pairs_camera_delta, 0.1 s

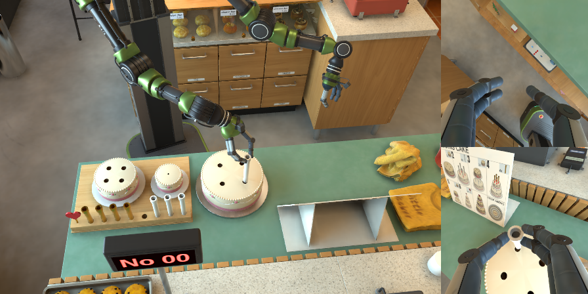R 93 33 1409, 45 87 19, -78 49 -39, 16, tips 0 -16 145, 12 19 147, -12 16 146. L 486 -204 1759, 16 69 70, -71 58 -41, 38, tips 0 28 146, 12 -27 147, -12 -27 147. Base. Camera 2169, -1 -63 -78

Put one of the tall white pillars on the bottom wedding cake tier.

R: position x=+0 y=+0 z=+2 rotation rx=+0.2 ry=+0.1 rz=-0.1 grip=-15 thumb thumb_x=+0 thumb_y=+6 thumb_z=-2 index index_x=+0 index_y=-8 index_z=-2 middle middle_x=+0 middle_y=-4 middle_z=-1 | L: position x=+0 y=+0 z=+0 grip=+1 thumb thumb_x=+0 thumb_y=+0 thumb_z=+0 index index_x=+0 index_y=-1 index_z=+0 middle middle_x=+0 middle_y=-1 middle_z=+0 | base forward=+0 left=+0 turn_left=+0.0
